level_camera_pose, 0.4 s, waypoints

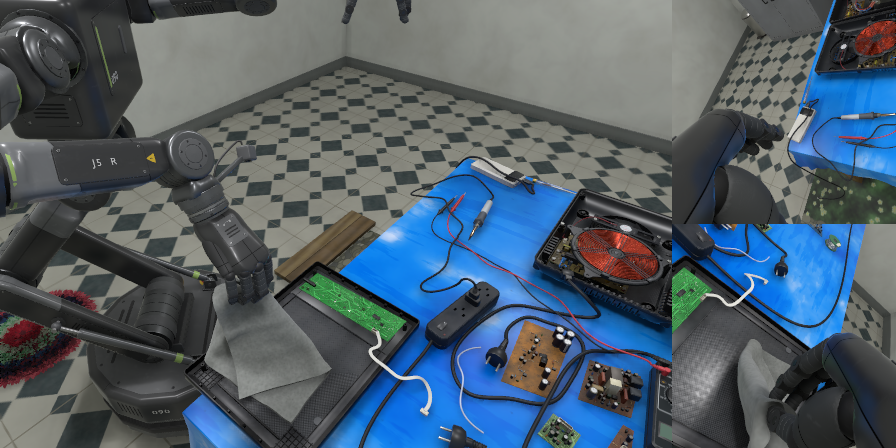R -137 508 472, -7 100 5, 77 9 -63, 2, tips 17 41 122, 21 58 125, 3 58 125, -12 53 122, -28 55 109. L 78 220 923, -1 100 0, -99 -1 -10, 96, tips 15 12 123, 21 -106 124, 4 -106 125, -13 -107 122, -28 -104 102. Camera 667, 0 63 78, 100 0 0
R466627368493600505577509437002t500500500i500500500m500500500r500500500l500500500 L519555481499600500401499490096t500500500i500500500m500500500r500500500l500500500

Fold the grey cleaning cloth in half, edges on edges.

R468615368493600506577509437000t500510496i500492497m501496498
